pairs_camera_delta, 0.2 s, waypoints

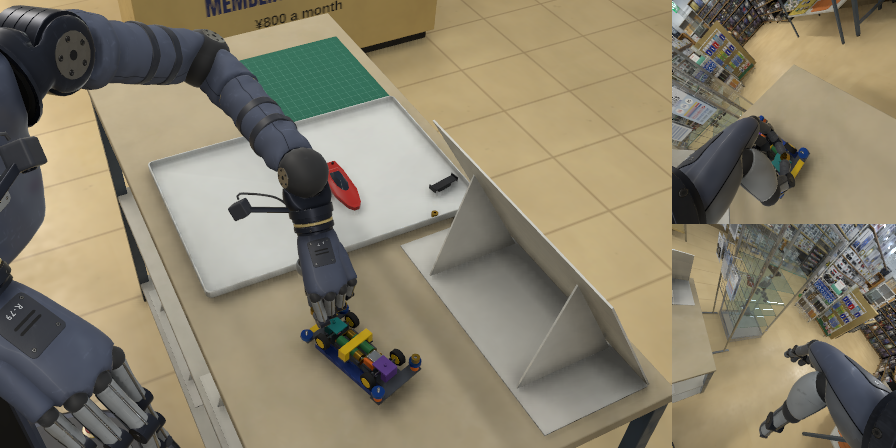R -190 149 623, 0 71 70, 90 30 -30, 96, tips 15 -12 123, 21 106 124, 4 106 125, -13 107 122, -28 104 102. L -28 137 1208, 0 71 70, -31 -67 68, 2, tips 17 -34 106, 18 -58 108, 7 -44 67, -10 -42 60, -21 -40 54. Base. Camera 1010, 0 -71 -70

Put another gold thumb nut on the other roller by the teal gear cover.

R: position x=+0 y=+0 z=+0 thumb thumb_x=+0 thumb_y=+0 thumb_z=+0 | L: position x=-13 y=+9 z=-8 rotation rx=-0.5 ry=+1.7 rz=+1.6 grip=-2 thumb thumb_x=+0 thumb_y=-1 thumb_z=-1 index index_x=+0 index_y=+2 index_z=-1 middle middle_x=+0 middle_y=+0 middle_z=+0 ring ring_x=+0 ring_y=+0 ring_z=+0 little little_x=+1 little_y=+1 little_z=+0 | base forward=+0 left=+0 turn_left=+0.0
